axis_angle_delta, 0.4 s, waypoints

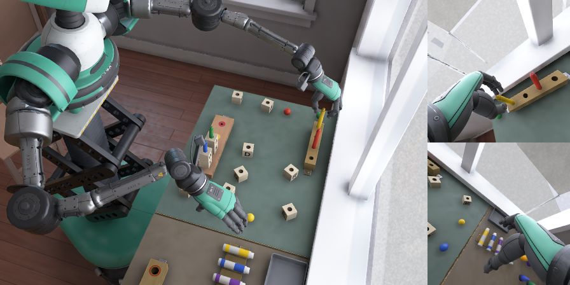R 563 -267 175, 0 -1 -100, 100 0 0, 96, tips 15 -12 123, 21 106 124, 4 106 125, -13 107 122, -28 104 102. L 762 243 115, 0 0 -100, -100 0 0, 26, tips 15 -26 124, 24 -68 125, 6 -67 125, -10 -41 66, -21 -39 59. Base. Camera 708 -805 1157, -19 60 -78, 95 31 1

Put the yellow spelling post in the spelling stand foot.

right position: 0.0 0.0 0.0
left position: 0.0 -0.1 -0.1; gripper: 1.3; thumb: 0.0 -0.6 0.0; index: 0.0 0.7 0.0; middle: 0.0 0.8 0.0; ring: 0.0 0.0 0.0; little: 0.0 -0.1 -0.1
base: 0.0 0.0 0.0
